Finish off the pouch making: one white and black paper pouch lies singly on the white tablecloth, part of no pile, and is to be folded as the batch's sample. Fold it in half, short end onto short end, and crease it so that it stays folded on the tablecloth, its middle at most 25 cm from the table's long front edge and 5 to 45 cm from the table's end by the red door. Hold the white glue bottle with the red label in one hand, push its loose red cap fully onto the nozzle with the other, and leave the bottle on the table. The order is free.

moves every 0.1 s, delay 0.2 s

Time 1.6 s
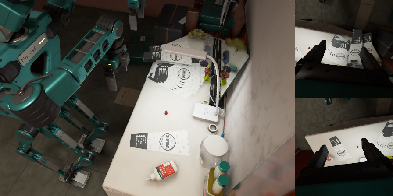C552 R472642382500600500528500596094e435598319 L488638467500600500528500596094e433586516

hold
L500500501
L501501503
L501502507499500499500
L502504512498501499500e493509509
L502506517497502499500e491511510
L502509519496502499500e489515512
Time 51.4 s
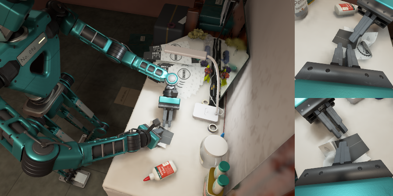C552 R514706363553564556573500432000e428635303 L521706367487549414401500515013e463663445

hold
hold
hold
R502501499
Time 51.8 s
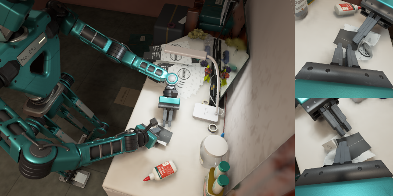C552 R512706363552564557574499433000e427635302 L521706367487549414401500515013e463663445

R504498498
R507495497
R510491496
R511489495
R510488495
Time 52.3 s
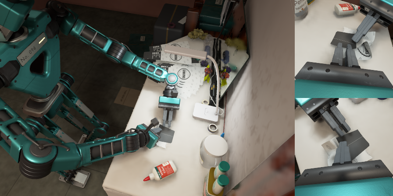C552 R513705363552564557574500433000e427635302 L521706367487549414401500515013e463663445

R508491496
R506494497
hold
R502500499
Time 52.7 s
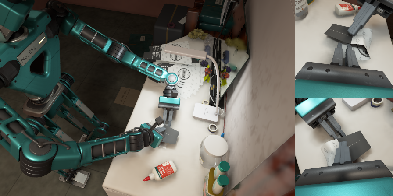C552 R517700361552564557574500433000e428633302 L521706367487549414401500515013e463663445

hold
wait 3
R501502499
R502503499
hold
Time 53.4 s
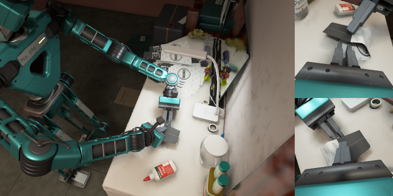C552 R517699360552564557574500433000e428632302 L521706367487549414401500515013e463663445

hold
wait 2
R499494499
R498487499
R497480499 L499512501
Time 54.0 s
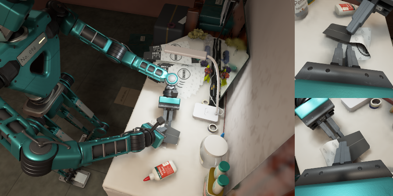C552 R518699360552564557574500433000e428633303 L521706367487549414401500515013e463663445

R496478499
R497480499
R497487500
R499494500
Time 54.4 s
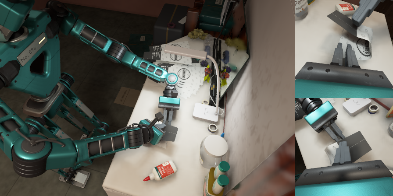C552 R516691360552564557574499433000e427626300 L521706367487549414401500515013e463663445

hold
hold
hold
hold
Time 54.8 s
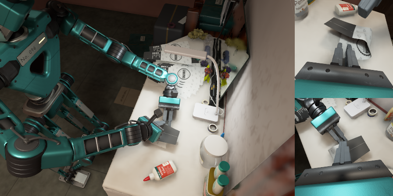C552 R515687360552564557574499433000e426622299 L521706367487549414401500515013e463664445

hold
hold
R512503495500504500500
R523507492500508500500
